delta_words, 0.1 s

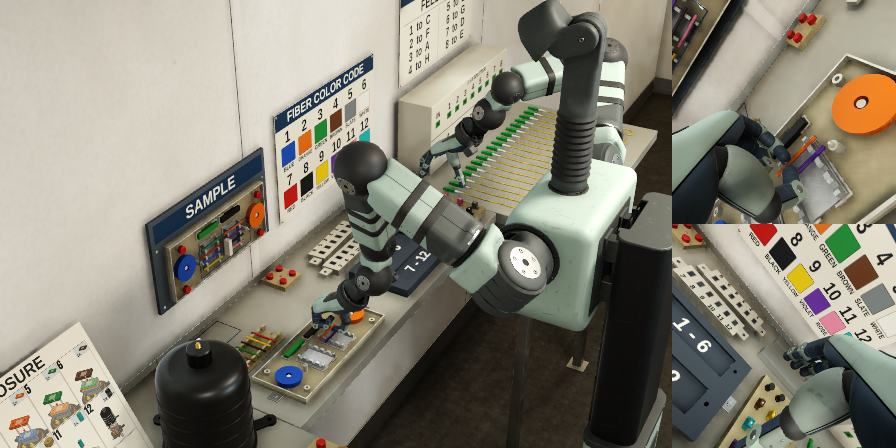R 217 1017 1864, 0 100 -1, -85 0 52, 81, tips 13 -10 103, 18 89 104, 3 90 105, -11 90 102. L -36 1167 1504, -3 100 2, 87 4 -49, 0, tips 14 -30 90, 15 -49 92, 5 -36 60, -8 -34 54. Base. Camera 1194, -1 52 85, 100 2 0

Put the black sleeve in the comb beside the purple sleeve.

R right 0 L left 23 up 6 near 4 cw 11 open 1t500500500i500501500m500500502r500500500 B500500500
